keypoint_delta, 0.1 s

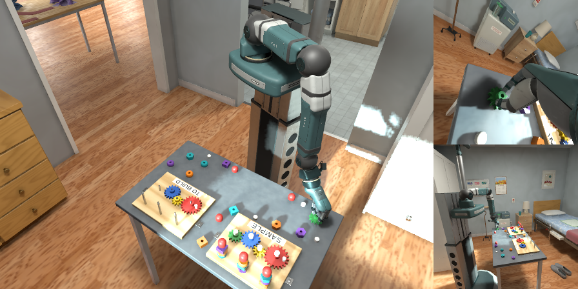R 369 990 678, 0 100 0, 38 0 -92, 9, tips 15 29 124, 15 62 126, 6 43 70. Base. Camera 1020, -1 67 74, 100 2 0

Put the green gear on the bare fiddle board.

R488485502504500493497500509t501507498i501492498m500500497 B500500500
